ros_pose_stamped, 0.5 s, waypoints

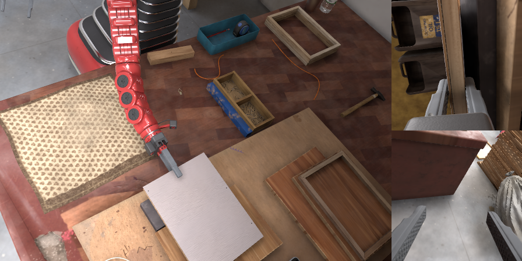R 455 -46 79, 49 68 -55, 87 -40 28, 80. L 278 862 98, -3 99 -15, 0 -15 -99, 20. Camera 624 1158 1042, -43 -36 -83, -81 55 19
right_pose: {position: {x: 0.4546, y: -0.0462, z: 0.0793}, orientation: {x: -0.702, y: -0.532, z: -0.453, w: 0.140}}
right_gripper: {position: 0.0800}
left_pose: {position: {x: 0.2782, y: 0.8623, z: 0.0981}, orientation: {x: -0.758, y: -0.011, z: 0.010, w: 0.652}}
left_gripper: {position: 0.0204}

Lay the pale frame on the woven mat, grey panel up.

right_pose: {position: {x: 0.4546, y: -0.0463, z: 0.0792}, orientation: {x: -0.702, y: -0.532, z: -0.452, w: 0.140}}
left_pose: {position: {x: 0.2782, y: 0.8626, z: 0.0961}, orientation: {x: -0.761, y: -0.011, z: 0.009, w: 0.649}}
left_gripper: {position: 0.0000}
